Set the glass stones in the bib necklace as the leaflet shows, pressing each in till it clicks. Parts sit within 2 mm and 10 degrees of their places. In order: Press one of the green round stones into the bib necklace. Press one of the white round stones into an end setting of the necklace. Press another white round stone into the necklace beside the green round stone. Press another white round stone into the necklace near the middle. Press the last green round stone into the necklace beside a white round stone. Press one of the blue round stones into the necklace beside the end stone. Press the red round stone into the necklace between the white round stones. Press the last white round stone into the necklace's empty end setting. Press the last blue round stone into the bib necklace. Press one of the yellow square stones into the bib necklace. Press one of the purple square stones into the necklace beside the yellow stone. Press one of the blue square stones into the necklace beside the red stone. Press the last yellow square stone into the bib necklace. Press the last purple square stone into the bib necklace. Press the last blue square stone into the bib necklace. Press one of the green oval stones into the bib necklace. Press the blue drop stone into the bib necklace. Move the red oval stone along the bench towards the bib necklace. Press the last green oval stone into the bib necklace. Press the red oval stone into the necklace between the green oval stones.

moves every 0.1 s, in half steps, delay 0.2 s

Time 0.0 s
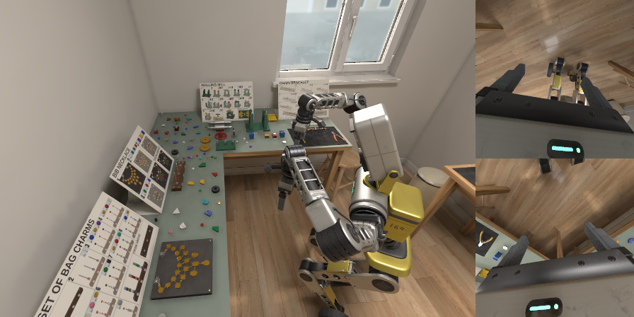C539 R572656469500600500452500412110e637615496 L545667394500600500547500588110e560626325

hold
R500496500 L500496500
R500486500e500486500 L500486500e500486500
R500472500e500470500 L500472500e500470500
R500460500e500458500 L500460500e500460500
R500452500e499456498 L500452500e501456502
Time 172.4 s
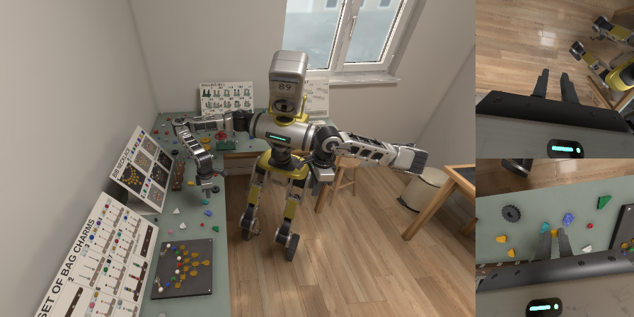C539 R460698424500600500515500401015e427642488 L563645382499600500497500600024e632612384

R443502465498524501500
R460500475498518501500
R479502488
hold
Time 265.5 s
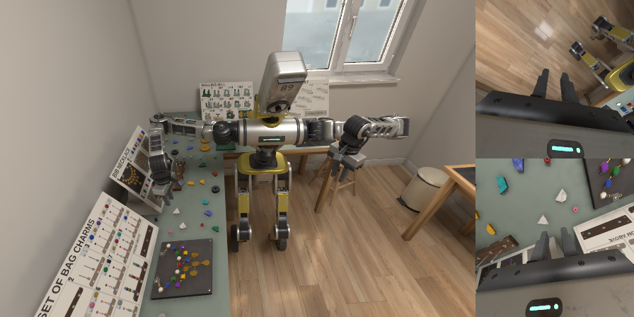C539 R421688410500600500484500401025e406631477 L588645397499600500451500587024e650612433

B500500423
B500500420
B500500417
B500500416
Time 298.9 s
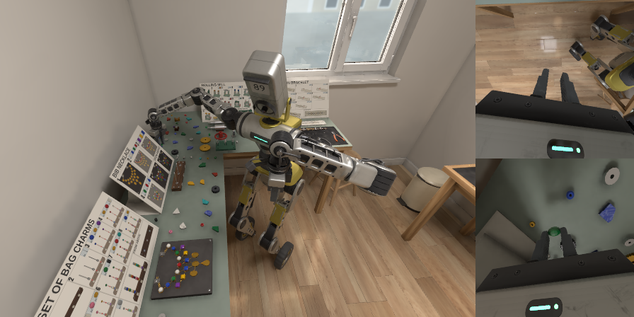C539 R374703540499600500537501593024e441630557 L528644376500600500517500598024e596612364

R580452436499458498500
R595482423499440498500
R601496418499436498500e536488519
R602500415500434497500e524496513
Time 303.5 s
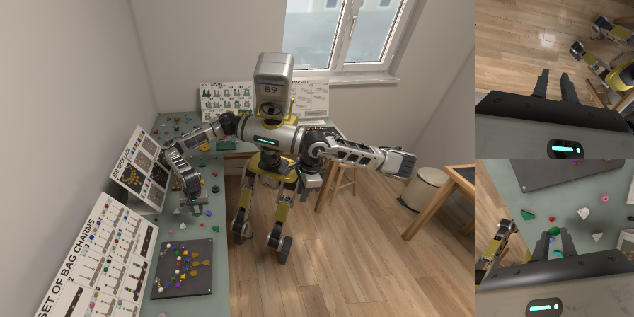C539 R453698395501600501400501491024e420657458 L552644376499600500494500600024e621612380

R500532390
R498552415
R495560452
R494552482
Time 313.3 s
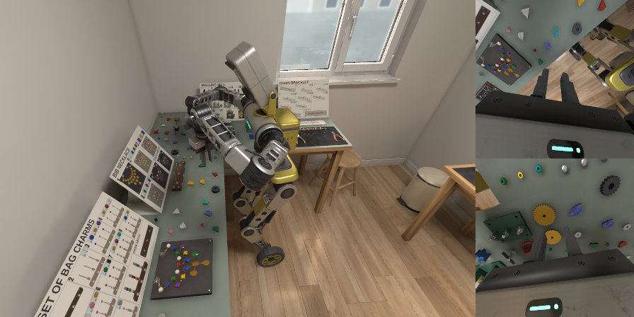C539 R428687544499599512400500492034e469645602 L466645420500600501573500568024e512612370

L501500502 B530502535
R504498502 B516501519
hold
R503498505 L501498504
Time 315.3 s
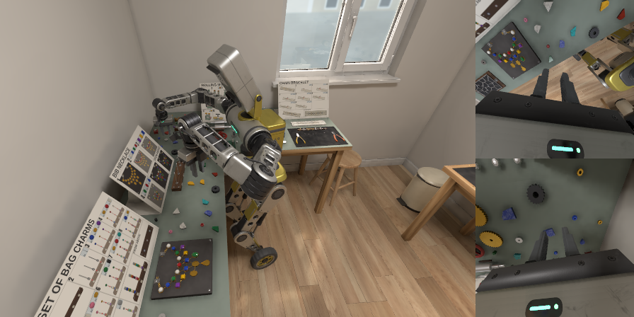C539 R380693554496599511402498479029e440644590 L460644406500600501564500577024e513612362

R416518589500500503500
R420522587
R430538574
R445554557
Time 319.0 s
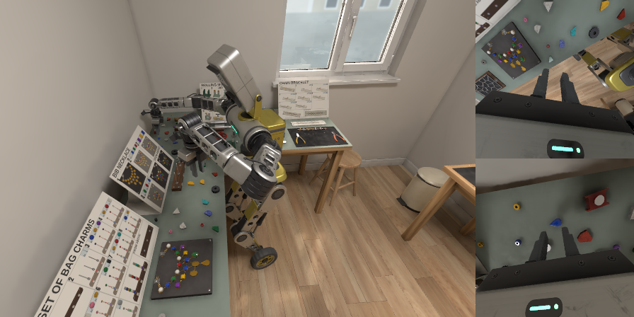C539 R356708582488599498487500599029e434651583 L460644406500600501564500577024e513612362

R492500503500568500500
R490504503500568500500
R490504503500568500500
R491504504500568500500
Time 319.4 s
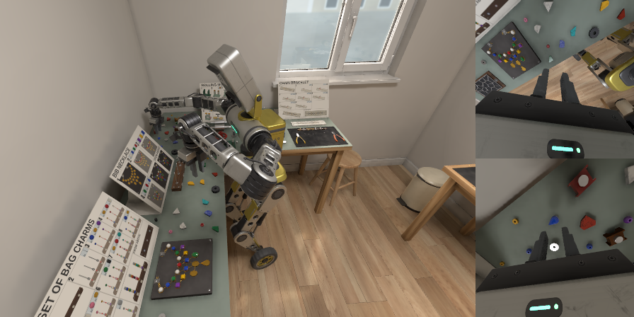C539 R356707582488599504530500595029e435650584 L460644406500600501564500577024e513612362

R492504503500566500500
R494506502500558500500
R494508502500540500500
R494510502500524500500
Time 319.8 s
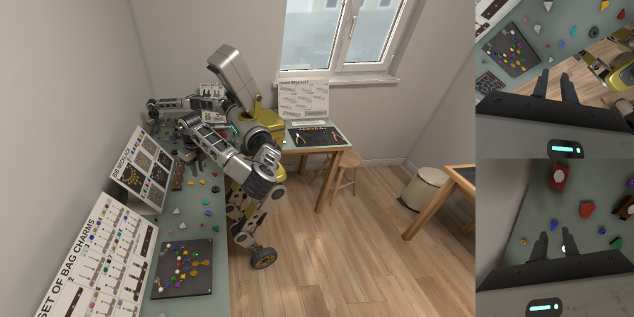C539 R354708583491599508572500570029e431651579 L460644406500600501564500577024e513612362

hold
hold
R500500500
hold
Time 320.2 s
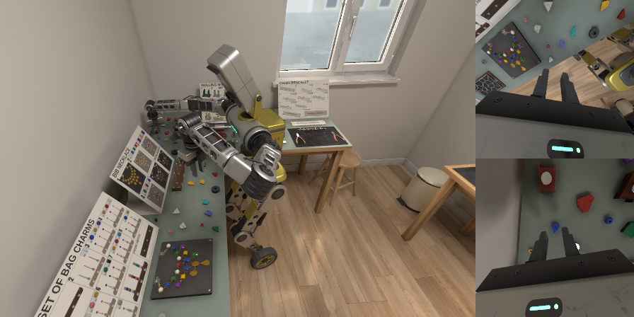C539 R353709583493599510585500553029e429652576 L460645406500600501564500577024e513612362

R500504500
R500512500
R500524500
R500538500
R502546499
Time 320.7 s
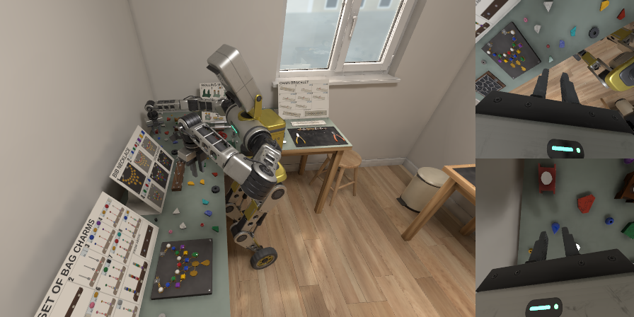C539 R353710583493599510584500554029e429652576 L460644406500600501564500577024e513612362

R502540499
R500526500
R500512500
hold
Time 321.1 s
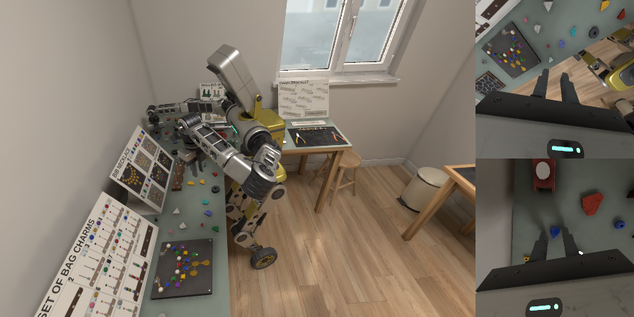C539 R353719583493599510584500554029e429655574 L460645406500600501564500577024e513612362

hold
hold
R498500501500500500479
hold
R500500500
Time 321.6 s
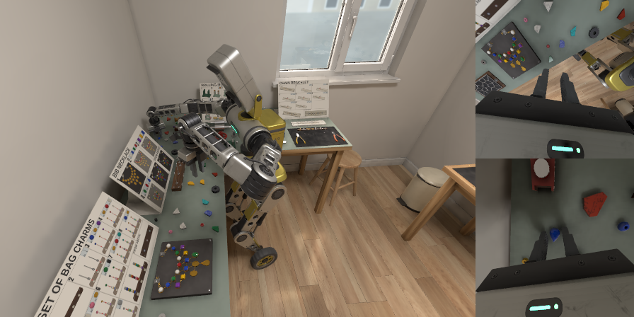C539 R353720583493599510584500554029e428656574 L460644406500600501564500577024e513612362

hold
R500486500
R500460500
R507428495
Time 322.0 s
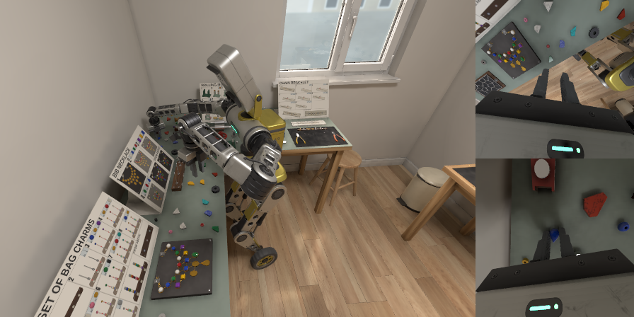C539 R353720583493599510584500554018e428656574 L460644406500600501564500577024e513612362

R518402484e522460541
R529408475500486500500
R537438469499460498500
R539468465499440498500
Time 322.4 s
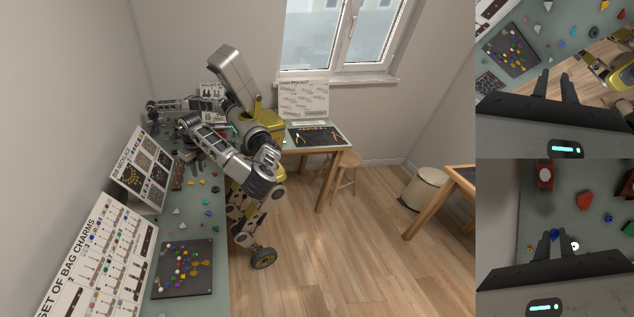C539 R355707581493599510584501554018e431651579 L460645406500600501564500577024e513612362

R539486465499432498500
R537492466500430500500
R536494464500430500500
R536494464499430498500
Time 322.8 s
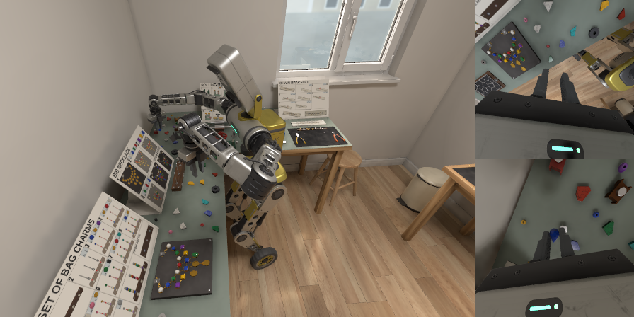C539 R363698574490599507559500581018e438647588 L460644406500600501564500577024e513612362

R537496466499428498500
R537496466500428500500
R539496465500428500500
R538496463499430498500
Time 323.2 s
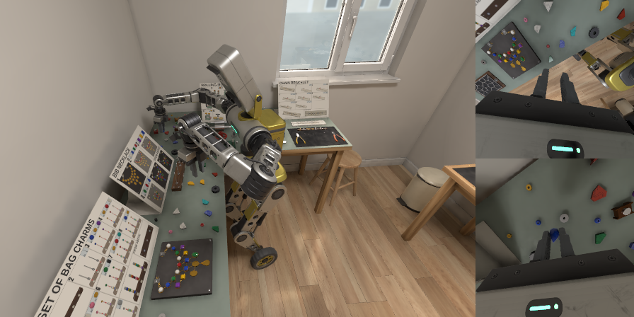C539 R371696567488599501510500599018e444645593 L460645406500600501564500577024e513612362

R538496463499430498500
R536496464500428500500
R535496463500428500500
R534494461500430500500
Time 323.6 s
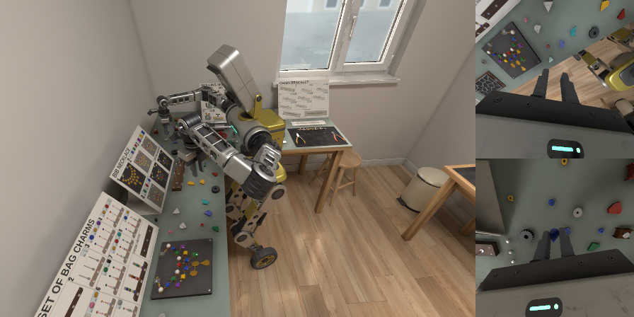C539 R379695560489599495459500591018e448643596 L460645406500600501564500577024e513612362

R531494458499430498500
R527494456499428498500
R521492453500428500500
R512490452500428500500
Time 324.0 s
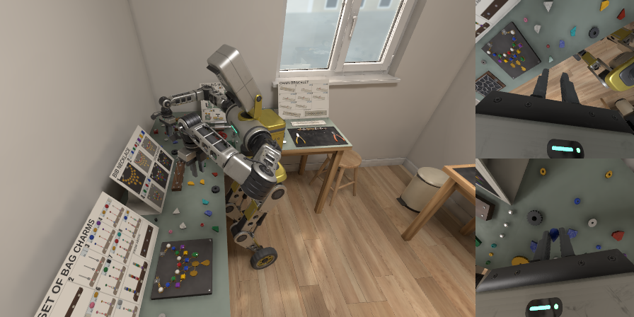C539 R386694551493599491419500559018e449642597 L460644406500600501564500577024e513612362

R507490451500428500500e469510478
R501490450499430498500e467510474
R500490451499430498500e465508471
R501490450500428500500
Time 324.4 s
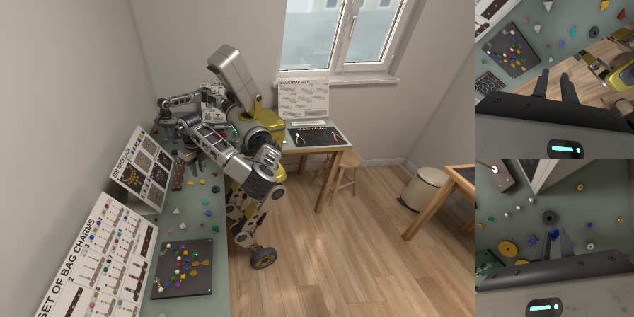C539 R389693541499599489400500509018e445645594 L460644406500600501564500577024e513612362

R502490452498428501500
R502490452498430501500
R505490452500430500500
R506490454500430500500
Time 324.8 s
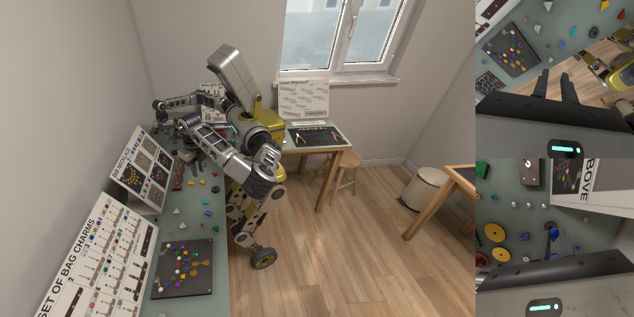C539 R390690531505599489409500458018e437647587 L460645406500600501564500577024e513612362

R506490457500434500500
R503492463500446500500
R503496473500460500500
R501498484500476500500
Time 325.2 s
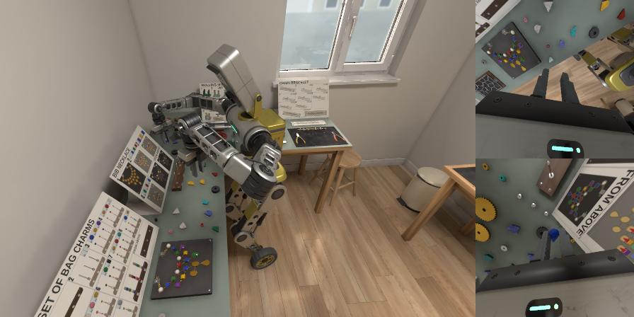C539 R391688521510599493441500419018e430648579 L460645406500600501564500577024e513612362

R501498494500490500500
hold
hold
R500500500500500500500 B497500496
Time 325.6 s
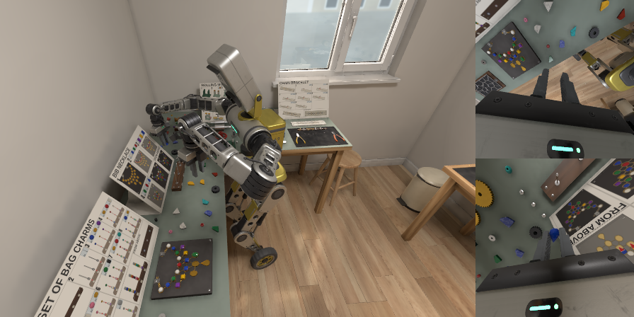C539 R391687517511599495458500409018e428649575 L460644406500600501564500577024e513612362

B488500484
B477501468
R502498503 L502498503 B465502452
R502498503 B457502441
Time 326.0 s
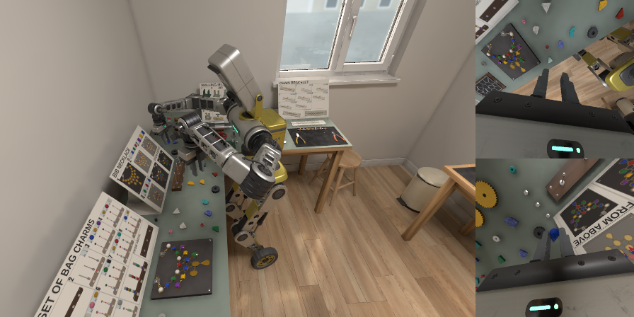C539 R395688522511599495456501410018e431649578 L460645409500600501566499575024e512612363

B451502433
R502500503 L501500502 B449503430
R501500502 B451503432
L500500500 B456503439
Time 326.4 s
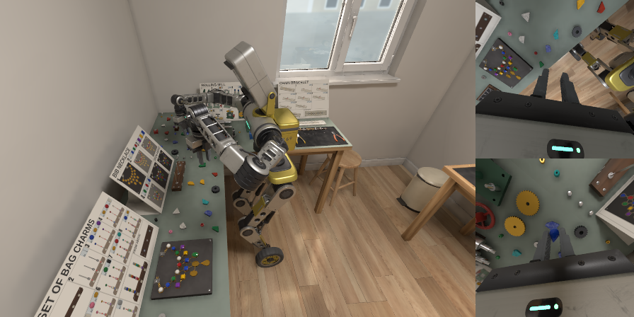C539 R421687549510599493440500420018e463649596 L465645426500600501578499562024e508612371

B464502450
L499500498 B475501465
R498500497 B487501482
B497500497
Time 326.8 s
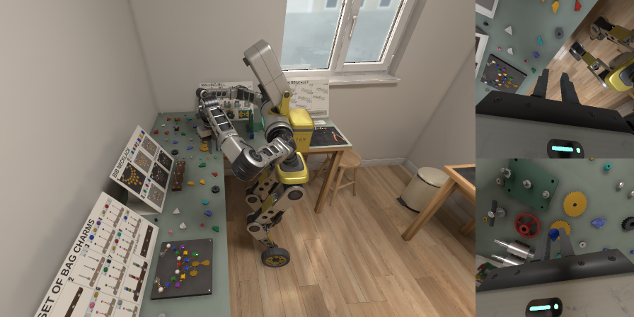C539 R450687570508599491428500431018e503649610 L473644442500600501588500548024e506612380

R495502496 L498502497 B502500508
B504500517
R500500500 B504500525
R500498497 B505500533
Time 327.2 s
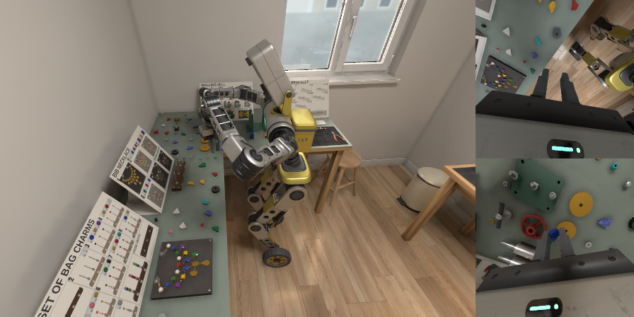C539 R452688570509599491428500431018e508649611 L474645441500600501588500548024e506612381

B506500540
R499500498 L499500498 B507500548
B507500555
L502500499 B508501561
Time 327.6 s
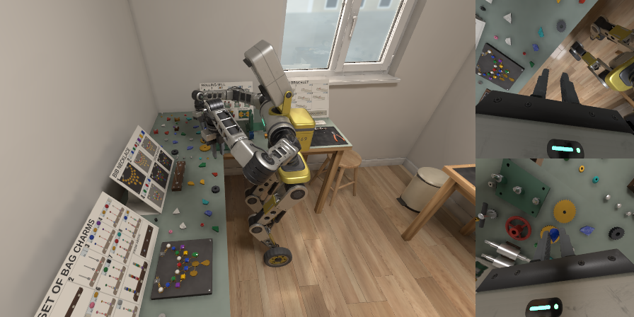C539 R442687558510599492435500424018e495649605 L478644433500600501582500557024e515612376

L502500499 B509501566
R499500498 B511501571
B511501575
B512501579
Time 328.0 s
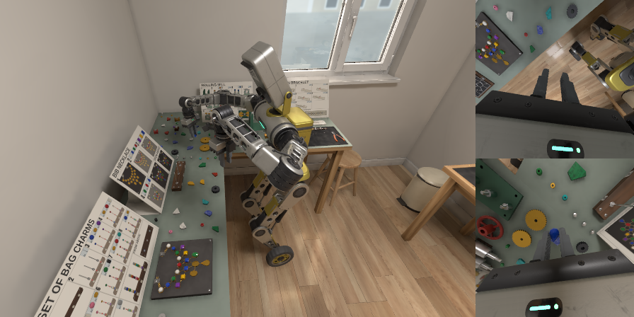C539 R428687535511599494450500413018e473649592 L487644418500600501571500571024e533612370

B512501582
B512501584
R500500500498498501500 B512501584
B512501584
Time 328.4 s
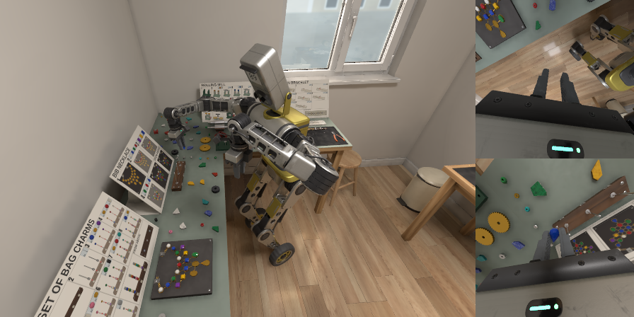C539 R417687502512599497472501404018e448649568 L502644402500600501552500585024e557612366

B512501584
B512501583
B512500581
B512500578
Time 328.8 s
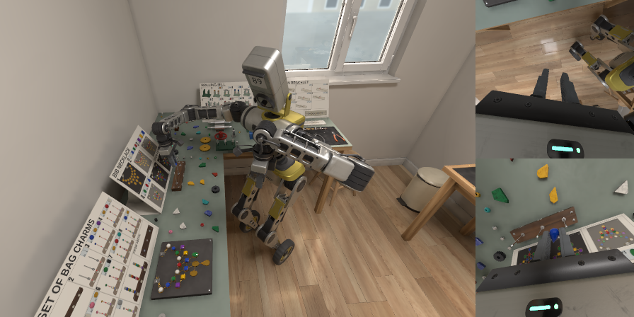C539 R414687466512599499498500400018e428649538 L521644390499600501529500596024e584612369

R500500500 B511501574
B510501569
B509501563
B508500558
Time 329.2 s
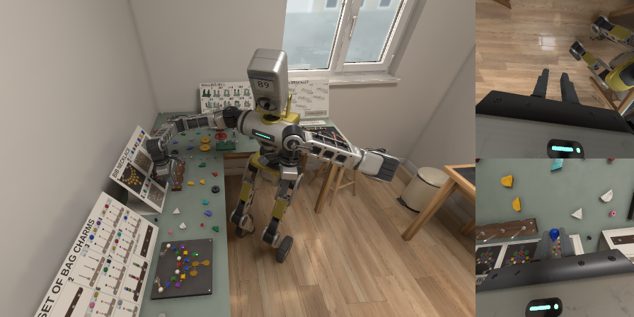C539 R420688433512599502520500402018e416649506 L540644383499600500507500600024e607612377

B508500551
B507500544
R498500501 B505500537
B504500530
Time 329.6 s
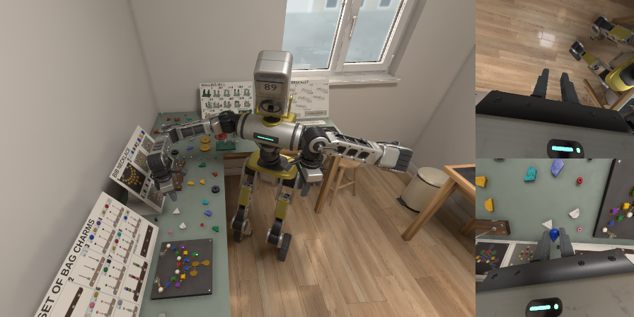C539 R428687410511599504536500407018e412649480 L555644381499600500490500600024e622612387

R500500503500502500500 L498500501 B503500521
B502500513
R498500501 L497500500
hold
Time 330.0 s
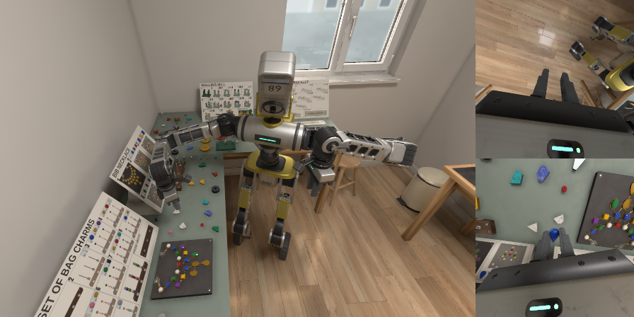C539 R433687400511599505543500410018e412649467 L562645381499600500482500598024e630612393

hold
R500500500
hold
hold
R523500488
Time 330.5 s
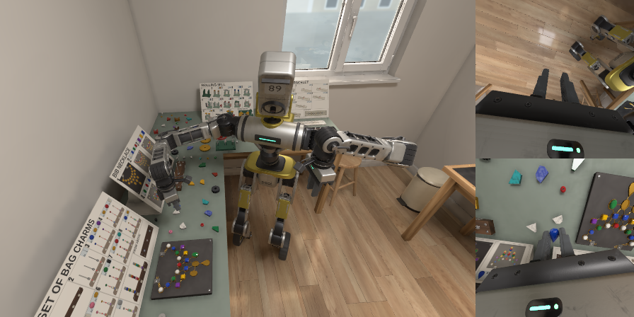C539 R433687400511599505543500410018e412649466 L562644381499600500482500598024e630612393

R550500474
R576500451
R586500431e534494417
R584500411e546486403
R570500398
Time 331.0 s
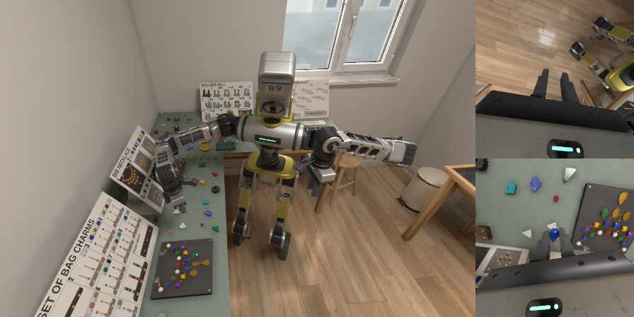C539 R443687394511599505543500410018e415650458 L562644381499600500482500598024e630612393

R557502388499502498500
R549508386
R542532394
R534558410
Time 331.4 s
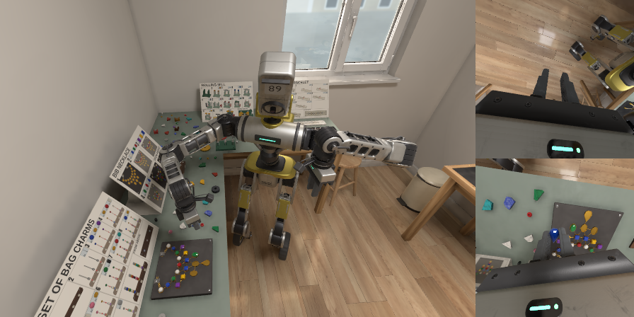C539 R458688374511599506543500409018e427647437 L562644381499600500482500598024e630612393

R521584443498502501500
R507598475
R498586494
R497562500
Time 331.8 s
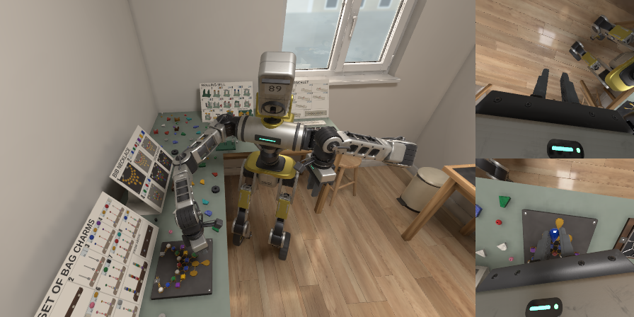C539 R466698355511599506542501409018e444649423 L563644381499600500482500598024e630612393

R500532500
hold
hold
R498500501
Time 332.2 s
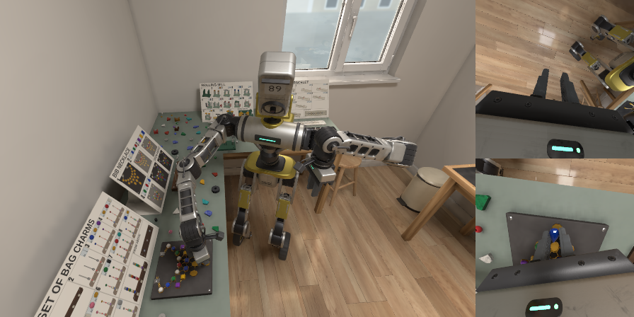C539 R466712355511599505541500409018e446655423 L562644381499600500482500598024e630612393

hold
R502502496
R504504492
R504506495
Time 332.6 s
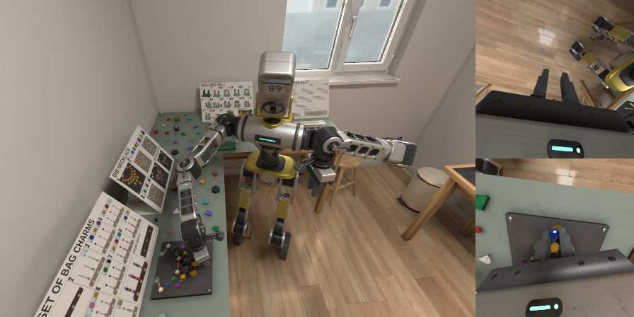C539 R466712355511599505541500409018e446655423 L562644381499600500482500598024e630612393

R502508499
R500510500
R500510500
R500514500
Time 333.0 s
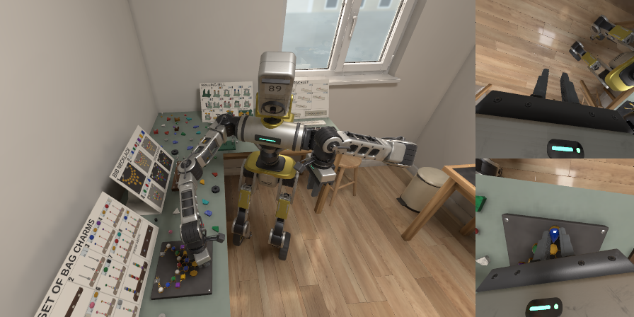C539 R466713354511599505541500409018e448655422 L562644381499600500482500598024e630612393

R500518500
R500526500
R500536500
R500538500
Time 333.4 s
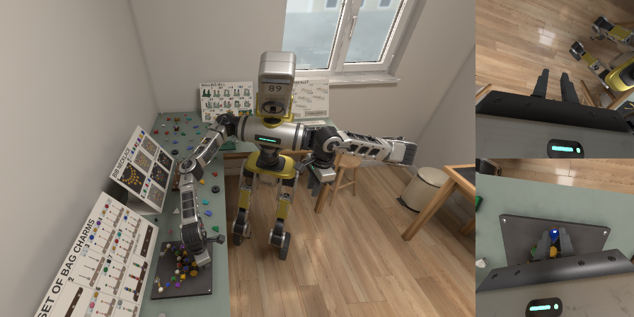C539 R466715354511599505541500409018e448656422 L563644382499600500482500598024e630612393

R498536501
R498522501
R498508501
R500504500
